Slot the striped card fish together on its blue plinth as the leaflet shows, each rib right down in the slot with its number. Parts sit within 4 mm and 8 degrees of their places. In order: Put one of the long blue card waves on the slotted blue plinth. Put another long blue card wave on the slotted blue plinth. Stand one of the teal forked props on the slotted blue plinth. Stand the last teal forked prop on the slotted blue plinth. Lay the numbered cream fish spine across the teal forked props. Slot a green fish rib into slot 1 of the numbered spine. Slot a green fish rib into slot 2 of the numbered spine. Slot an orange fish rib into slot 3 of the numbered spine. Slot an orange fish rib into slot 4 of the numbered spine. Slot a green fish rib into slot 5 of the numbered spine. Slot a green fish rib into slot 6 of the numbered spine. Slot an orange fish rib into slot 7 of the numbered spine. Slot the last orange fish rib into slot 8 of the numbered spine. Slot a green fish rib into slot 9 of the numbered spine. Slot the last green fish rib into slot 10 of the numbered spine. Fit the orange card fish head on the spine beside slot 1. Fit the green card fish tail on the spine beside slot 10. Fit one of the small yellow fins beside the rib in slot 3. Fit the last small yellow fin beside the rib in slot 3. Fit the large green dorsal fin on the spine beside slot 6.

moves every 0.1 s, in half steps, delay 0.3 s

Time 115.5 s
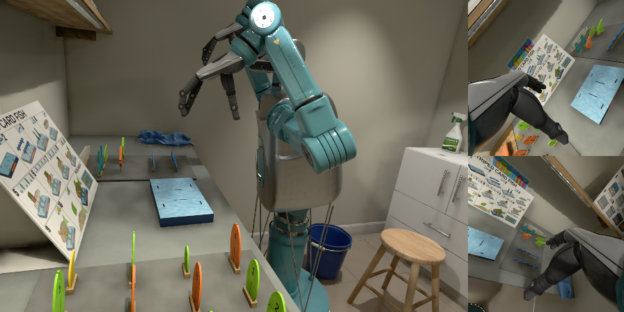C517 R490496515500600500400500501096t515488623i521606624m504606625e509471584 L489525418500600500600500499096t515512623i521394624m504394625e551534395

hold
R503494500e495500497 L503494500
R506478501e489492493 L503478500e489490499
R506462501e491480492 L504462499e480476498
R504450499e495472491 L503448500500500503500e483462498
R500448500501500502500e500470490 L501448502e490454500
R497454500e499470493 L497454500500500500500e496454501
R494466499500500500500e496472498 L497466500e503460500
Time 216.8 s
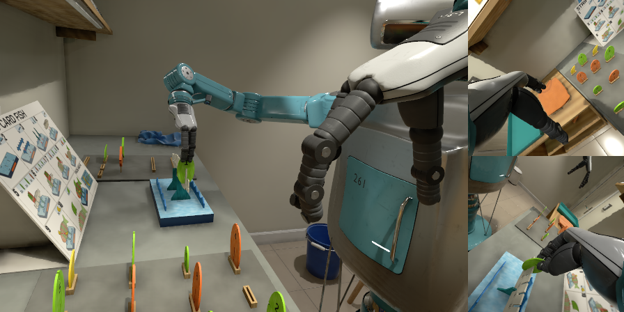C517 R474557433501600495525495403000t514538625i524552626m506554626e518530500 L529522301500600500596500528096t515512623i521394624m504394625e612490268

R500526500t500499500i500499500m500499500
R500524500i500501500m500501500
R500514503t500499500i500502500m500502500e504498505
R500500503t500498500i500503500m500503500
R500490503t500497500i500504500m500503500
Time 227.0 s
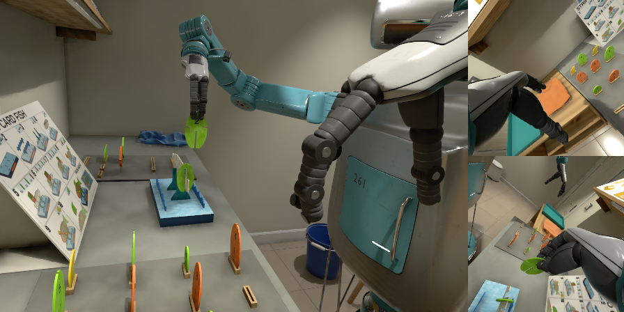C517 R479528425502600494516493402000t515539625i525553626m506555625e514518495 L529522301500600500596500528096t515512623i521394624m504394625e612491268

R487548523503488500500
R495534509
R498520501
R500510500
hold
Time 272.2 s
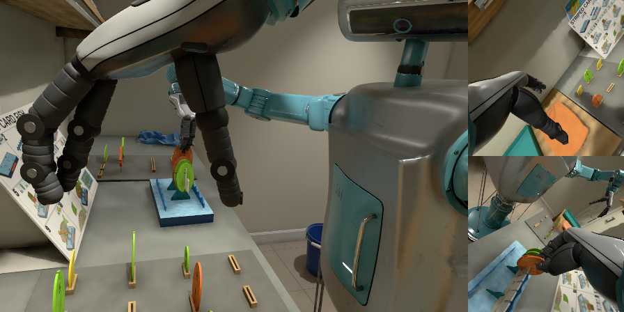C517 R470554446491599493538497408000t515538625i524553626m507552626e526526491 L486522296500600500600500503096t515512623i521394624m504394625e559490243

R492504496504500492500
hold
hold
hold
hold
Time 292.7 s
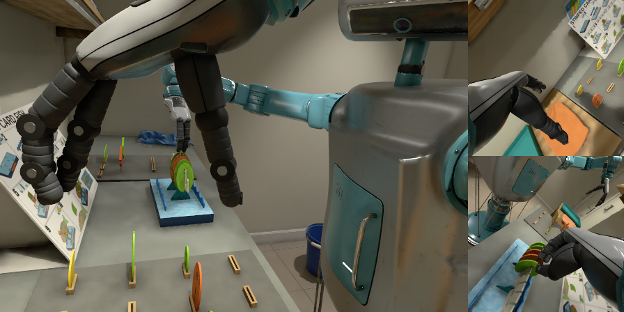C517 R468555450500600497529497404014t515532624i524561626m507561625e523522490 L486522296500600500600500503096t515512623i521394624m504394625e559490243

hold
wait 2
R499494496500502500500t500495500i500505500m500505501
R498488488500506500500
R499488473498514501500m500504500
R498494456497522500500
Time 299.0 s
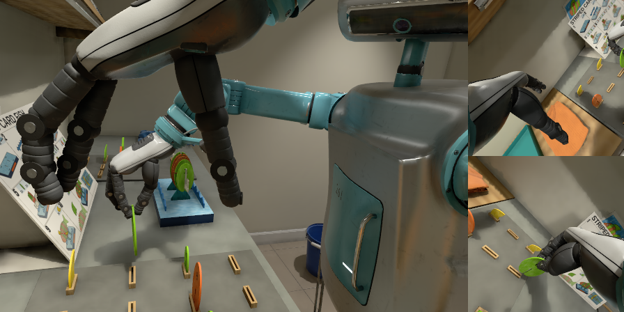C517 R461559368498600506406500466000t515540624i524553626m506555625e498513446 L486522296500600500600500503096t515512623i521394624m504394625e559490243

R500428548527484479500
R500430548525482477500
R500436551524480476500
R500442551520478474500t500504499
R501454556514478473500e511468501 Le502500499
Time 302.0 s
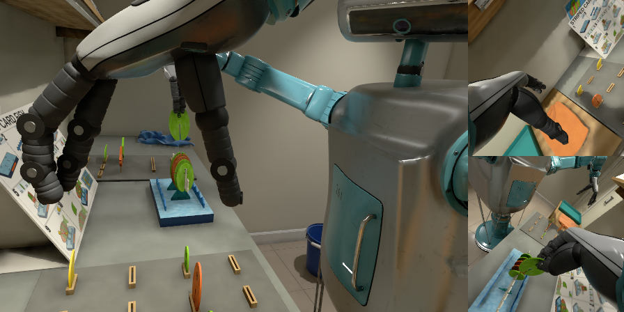C517 R466530450508600505528503404000t514539624i524553626m506555625e517505482 L486522296500600500600500503096t515512623i521394624m504394625e559490243

R502530506497498500500e510508510
R501520502
hold
hold
hold
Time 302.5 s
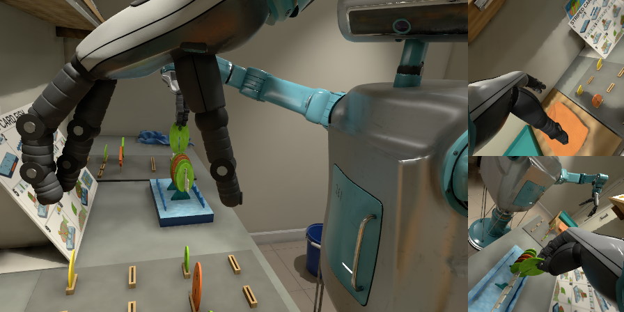C517 R466539455503600495535494407000t514539624i524553626m506555625e520510485 L486522296500600500600500503096t515512623i521394624m504394625e559490243

R500500500
hold
hold
R503504500502504506500
R504504499502508509500
R504502502501508507500
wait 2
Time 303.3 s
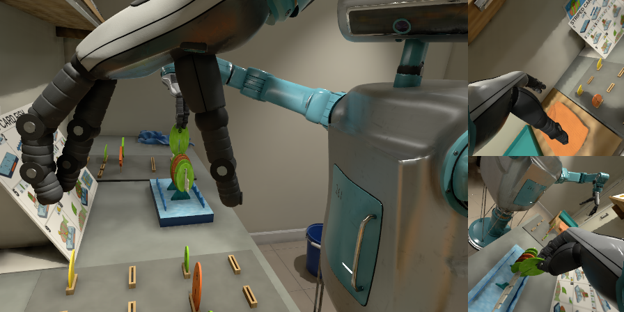C517 R466541455500600496533496406000t514539624i524553626m506555625e522510488 L486522296500600500600500503096t515512623i521394624m504394625e559490243

hold
hold
R500504497
R500506497498500501500
R500508500
R501510502
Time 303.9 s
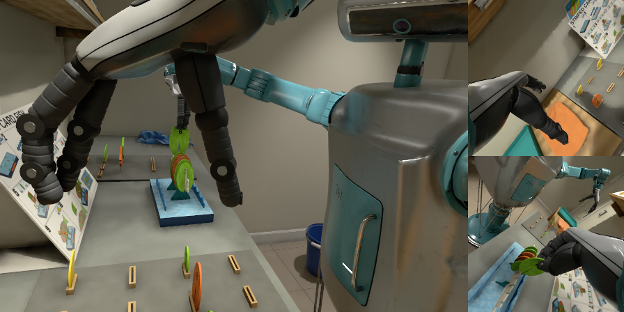C517 R467541455498600496531496405000t514539624i524553626m506555625e523511488 L486522296500600500600500503096t515512623i521394624m504394625e559490243

R500510500
R500506500
R500504500
R500504500
hold
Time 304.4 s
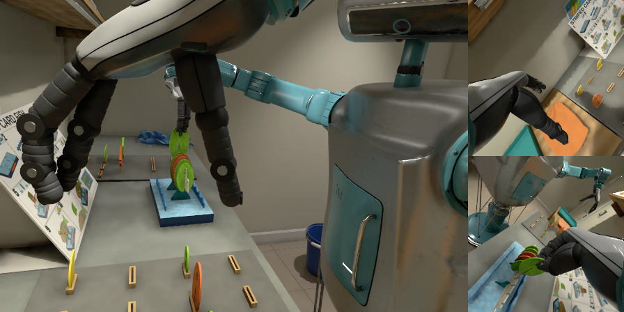C517 R467543454498600495531496405000t514540624i524553626m506555625e524512489 L486522296500600500600500503096t515512623i521394624m504394625e559490244

hold
hold
R500498500
R500494500
R500492500
R500490500
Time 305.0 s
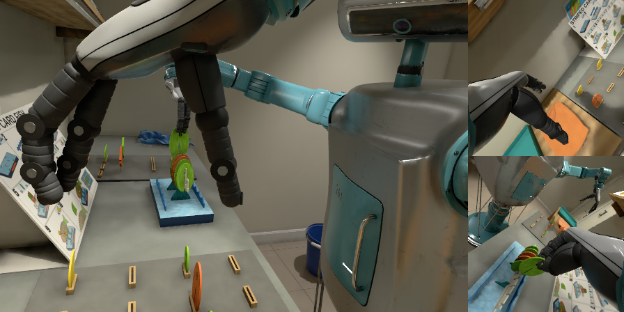C517 R467543454498600495531496405000t514540624i524553626m506555625e524512489 L486522296500600500600500503096t515512623i521394624m504394625e559490243

hold
hold
hold
R500502500
R501506502
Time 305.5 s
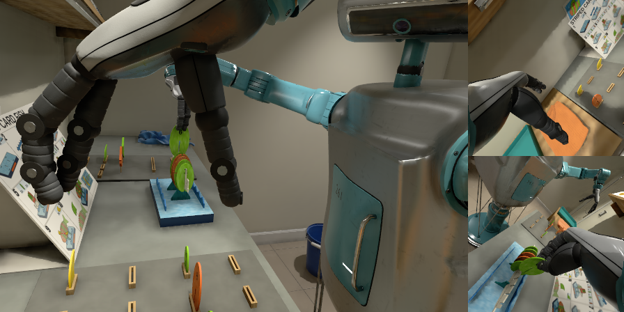C517 R467541454498600495531496405000t514539624i524553626m506555625e523511489 L486522296500600500600500503096t515512623i521394624m504394625e559490243

R501510502
R503510500
R502510499
R500508500
hold
hold
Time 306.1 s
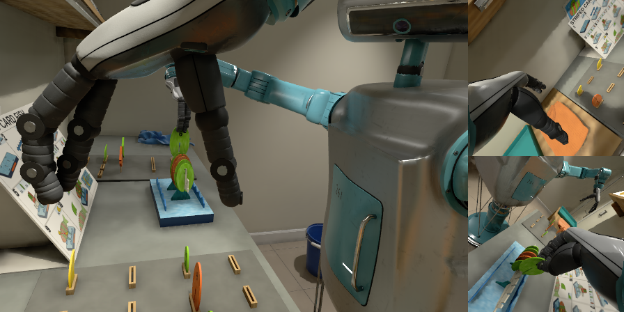C517 R467543455498600495531496405000t514539624i524553626m506555625e524512490 L486522296500600500600500503096t515512623i521394624m504394625e559490243

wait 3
R500506500
R500514500
R500524500
R500528500
R500526500
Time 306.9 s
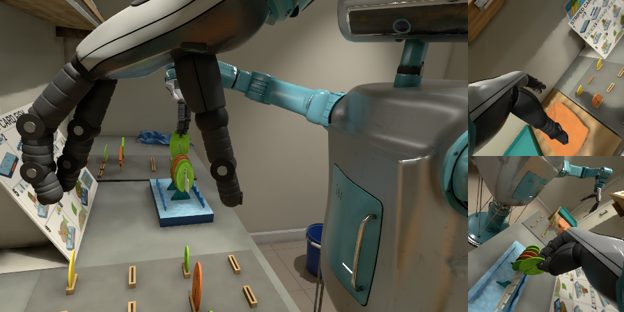C517 R467545455498600495531496405000t514539624i524553626m506555625e524513490 L486522296500600500600500503096t515512623i521394624m504394625e559490243

R500518500
R500510500
hold
hold
R500500500
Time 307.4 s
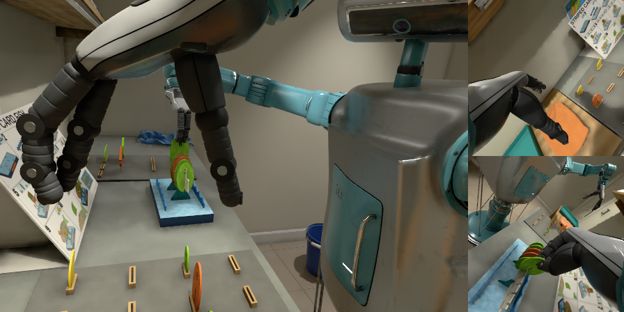C517 R467551455498600495531496405000t514539624i524553626m506555625e525515490 L486522296500600500600500503096t515512623i521394624m504394625e559490244

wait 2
R497502500502502496500
R493504498503502495500
R490504497504502492500
R492506499504502492500
R494508499
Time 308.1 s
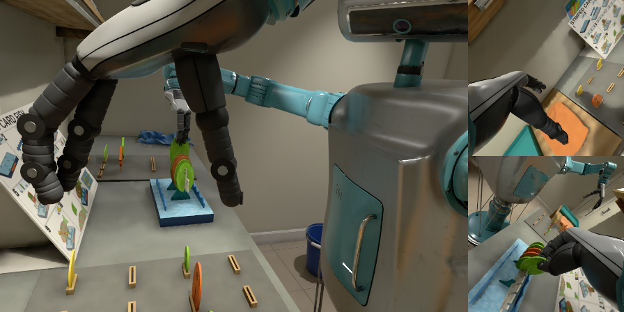C517 R467551454500600496530496405000t514539624i524553626m506555625e523515489 L486522296500600500600500503096t515512623i521394624m504394625e559490244

R498510497502500496500
R500508497
R500508497
R500508500
R500508500
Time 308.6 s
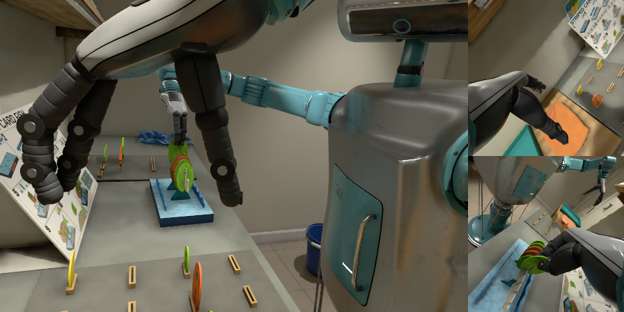C517 R466553454505600498529497405000t514539624i524553626m506555625e521515487 L486522296500600500600500503096t515512623i521394624m504394625e559490243

R501508502500500503500
R504508502498500507500
R508506504496500508500
R508504504496500508500
hold
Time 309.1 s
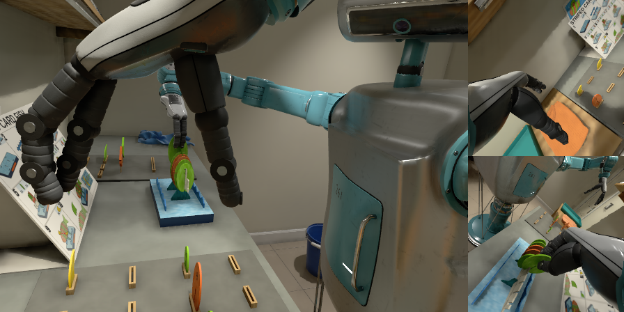C517 R466554454503600498529497404000t514539624i524553626m506555625e521516488 L486522296500600500600500503096t515512623i521394624m504394625e559490243

R503502500500500503500
hold
hold
hold
hold
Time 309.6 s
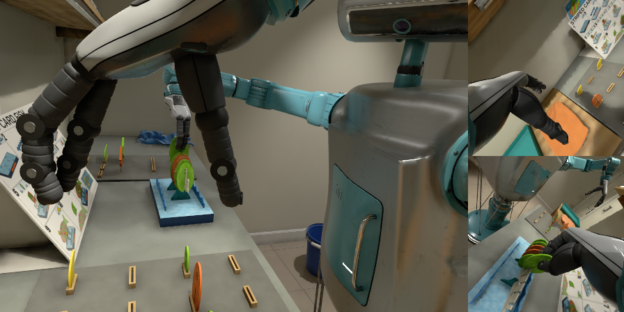C517 R467555454498600496529497404000t514539624i524553626m506555625e525517491 L486522296500600500600500503096t515512623i521394624m504394625e559490243

R498504501
Re503494500
R500504500
hold
hold
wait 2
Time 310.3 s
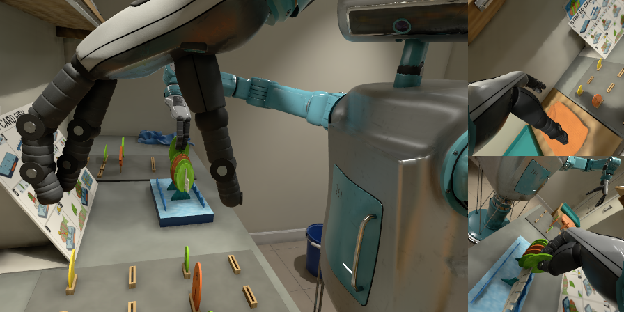C517 R467555454498600496530497405000t514539624i524553626m506555625e525516491 L486522296500600500600500503096t515512623i521394624m504394625e559490243

hold
R500484500
R500470500
R500474497
hold
R500498500
hold
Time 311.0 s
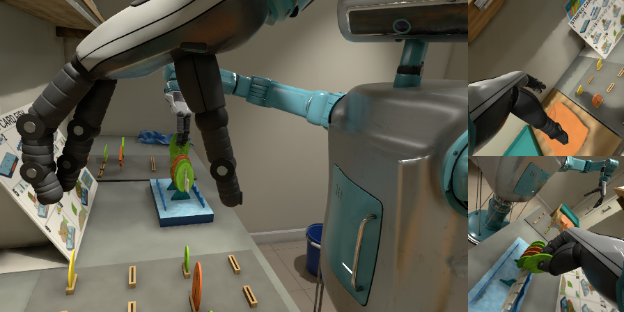C517 R467551454498600496530497405000t514539624i524553626m506555625e525515490 L486522296500600500600500503096t515512623i521394624m504394625e559490243

hold
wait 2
R497502500503498500500
R494504499506494498500
R494506499510492497500
R494508499512490496500
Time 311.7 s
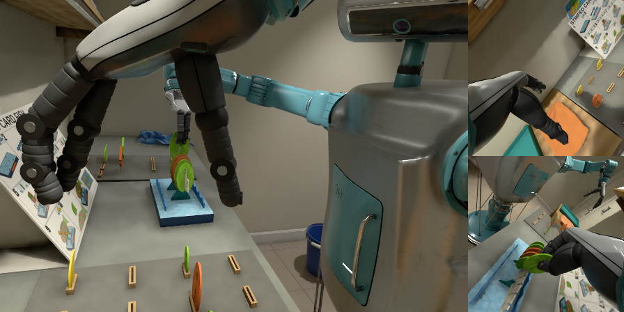C517 R467551454498600497530498405000t514539624i524553626m506555625e525515490 L486522296500600500600500503096t515512623i521394624m504394625e559490243

R496508498
R498506497
R500508497503500500500
R502508499
R502508499500500500500
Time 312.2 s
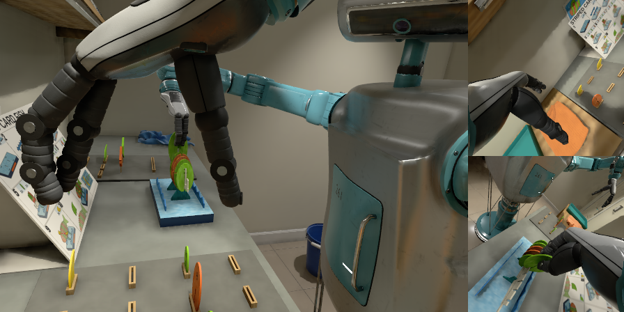C517 R466553454501600503535503407000t514539624i524553626m506555625e521514487 L486522296500600500600500503096t515512623i521394624m504394625e559490243

R500508500
R501508502498500501500
R502508503500500503500
R504506502499500506500
R506504501498500507500
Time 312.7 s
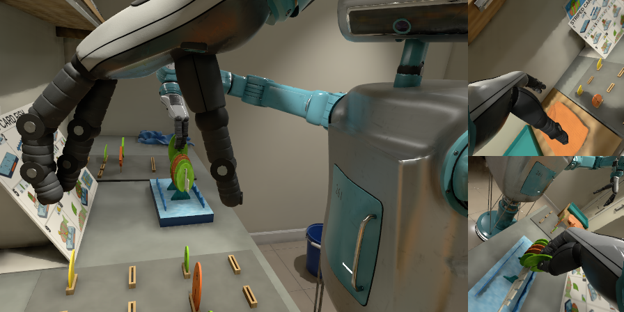C517 R466555454500600504536503407000t514539624i524553626m506555625e521515488 L486522296500600500600500503096t515512623i521394624m504394625e559490243

R504504502497500505500
hold
R500502500
hold
hold
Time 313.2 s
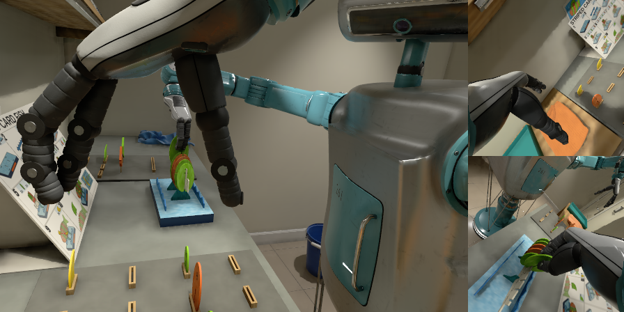C517 R467556454496600502535503407000t514539624i524553626m506555625e524516490 L486522296500600500600500503096t515512623i521394624m504394625e559490243

hold
hold
hold
hold
R500502500
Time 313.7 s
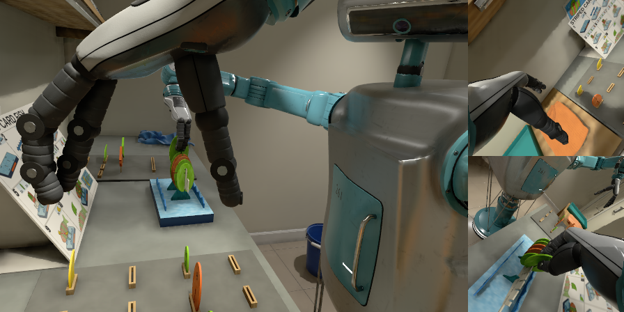C517 R467556454496600502535503407000t514539624i524553626m506555625e524516490 L486522296500600500600500503096t515512623i521394624m504394625e559490243

R500504500
hold
hold
Rt502504499i500498499m500498499
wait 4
R500484500
R500470500
R500474497
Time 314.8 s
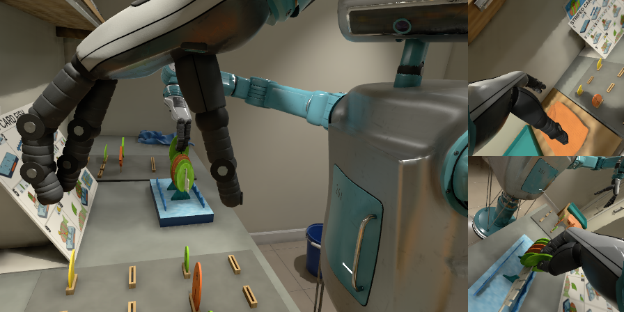C517 R467556454496600502535503407000t515539624i524553625m506555625e524516490 L486522296500600500600500503096t515512623i521394624m504394625e559490243

hold
hold
hold
hold
hold
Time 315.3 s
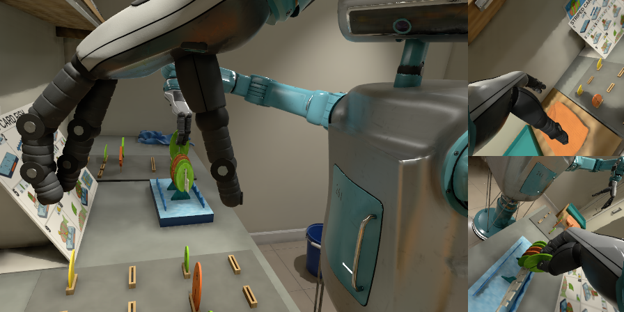C517 R467552454496600502535503407000t515539624i524553626m506555625e524515490 L486522296500600500600500503096t515512623i521394624m504394625e559490243

hold
R498502501
R498506501501498502500
R500510500
R500512500504498502500
R501512502504498502500
R501512502504498502500
R500510503504498502500
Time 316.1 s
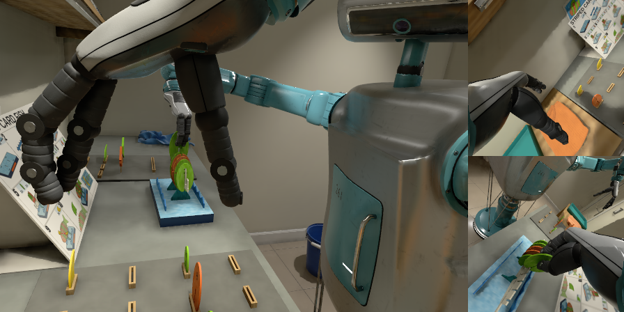C517 R467553454495600503536504407000t515539624i524553626m506555625e524515490 L486522296500600500600500503096t515512623i521394624m504394625e559490243

R498508501
hold
hold
R500500500
hold
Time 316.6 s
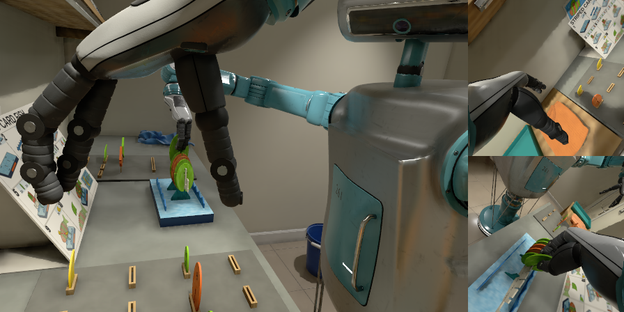C517 R467556455494600506538508408000t515539624i524553626m506555625e524516490 L486522296500600500600500503096t515512623i521394624m504394625e559490243

hold
Rt500502500i500499500m500499500
Rt500499500i500500501m500499500
Ri500501500m500501500
Rt500499500i500502500m500502500
Rt500498500i500505500m500503500
Rt500497500i500503500m500503500
Rt500496500i500505499m500503500
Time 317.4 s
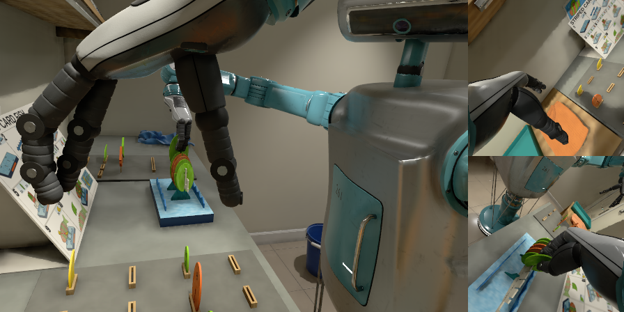C517 R467556455494600506538508408003t515538625i524554626m507556625e524516490 L486522296500600500600500503096t515512623i521394624m504394625e559490243

hold
hold
hold
hold
Ri499500500
